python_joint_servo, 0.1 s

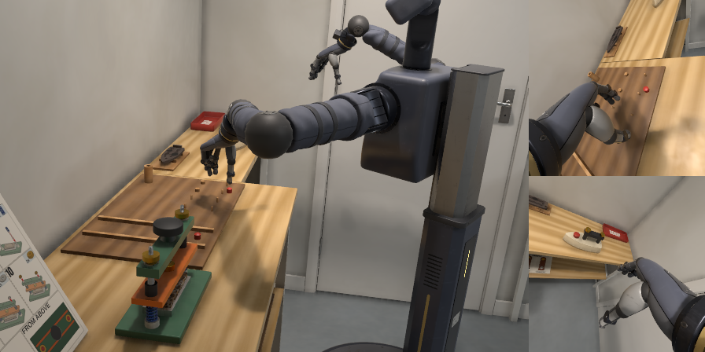R joints 90 66 -62 108 -105 88 -142, 539 -324 279, 0 0 -100, 100 1 0, 96, tips 15 -12 123, 21 106 124, 4 106 125, -13 107 122, -28 104 102. L joints 63 91 -70 133 63 -54 39, 422 328 97, -1 0 -100, -98 20 1, 65, tips 15 -7 124, 24 -87 125, 6 -87 125, -10 -40 66, -22 -39 60. Torso joints 674. Base. Camera -587 1397 621, 59 -74 -33, -77 -64 6
right.servo_j([1.571, 1.145, -1.087, 1.877, -1.841, 1.535, -2.475])
right.gripper.move(0.096)
right.move_thumb(0.015, -0.012, 0.123)
right.move_index(0.021, 0.106, 0.124)
right.move_middle(0.004, 0.106, 0.125)
right.move_ring(-0.013, 0.107, 0.122)
right.move_little(-0.028, 0.104, 0.102)
left.servo_j([1.092, 1.596, -1.221, 2.326, 1.107, -0.936, 0.681])
left.gripper.move(0.065)
left.move_thumb(0.015, -0.007, 0.124)
left.move_index(0.024, -0.087, 0.125)
left.move_middle(0.006, -0.087, 0.125)
left.move_ring(-0.010, -0.040, 0.066)
left.move_little(-0.022, -0.039, 0.060)
torso.move(0.674)
base.move(0.000, 0.000, 0.000)

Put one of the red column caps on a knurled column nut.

right.servo_j([1.571, 1.146, -1.087, 1.877, -1.840, 1.535, -2.475])
left.servo_j([1.064, 1.429, -1.229, 2.287, 1.031, -0.954, 0.667])
left.move_thumb(0.015, -0.008, 0.124)
left.move_ring(-0.010, -0.041, 0.066)
left.move_little(-0.021, -0.039, 0.059)
